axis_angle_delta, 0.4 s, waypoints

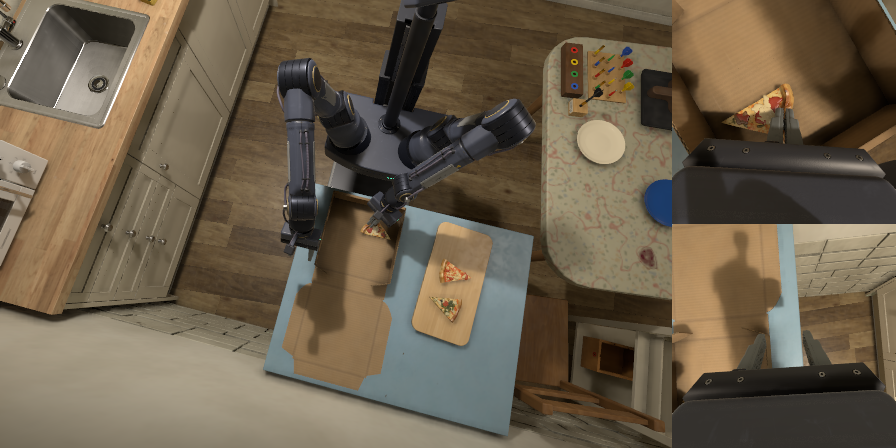R 578 -186 982, 48 1 -88, 0 -100 0, 53. L 400 18 863, 39 -27 -88, -57 -82 0, 2. Base. Camera 647 -54 1969, -19 -5 -98, -24 97 0

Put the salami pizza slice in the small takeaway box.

right position: 0.0 0.0 0.0; rotation: -0.46 0.32 -0.82 0.1
left position: 0.0 0.0 -0.1; rotation: -0.51 -0.78 -0.37 0.1; gripper: 2.4
